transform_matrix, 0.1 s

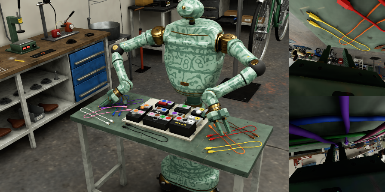R 462 -458 875, 57 -59 -56, 72 69 0, 11. L 503 414 943, 37 59 -71, -89 45 -8, 40. Base. Camera 1938 889 1877, -75 -51 -43, -54 84 -5
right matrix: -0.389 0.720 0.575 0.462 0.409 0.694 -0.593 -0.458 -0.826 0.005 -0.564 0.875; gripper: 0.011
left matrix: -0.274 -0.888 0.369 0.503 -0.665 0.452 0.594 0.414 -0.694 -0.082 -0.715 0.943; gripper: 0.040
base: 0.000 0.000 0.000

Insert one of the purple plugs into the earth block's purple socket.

right matrix: -0.392 0.719 0.574 0.463 0.415 0.695 -0.587 -0.457 -0.821 0.008 -0.571 0.873; gripper: 0.000
left matrix: -0.366 -0.794 0.486 0.509 -0.597 0.601 0.532 0.411 -0.714 -0.095 -0.694 0.945
